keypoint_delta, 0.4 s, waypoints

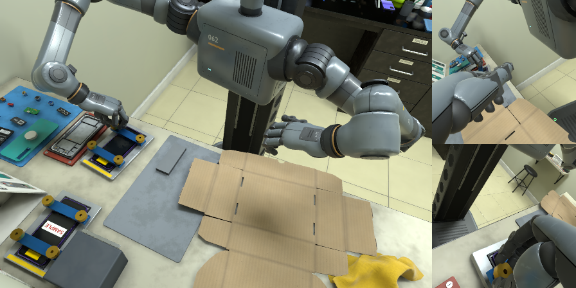R -293 647 607, 1 100 1, 100 -1 4, 16, tips 14 30 122, 25 60 124, 6 65 124, -14 42 56. L 211 513 413, 2 97 23, 88 9 -47, 0, tips 67 -95 79, 27 -81 105, 6 -85 111, -16 -79 106. Camera 1516, 4 77 64, 100 -5 0

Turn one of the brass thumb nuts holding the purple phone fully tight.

R501500499517500505483500492t509526490i499491496m500484493r500500500 L500500499t499500500i500500500m500500500r500500499
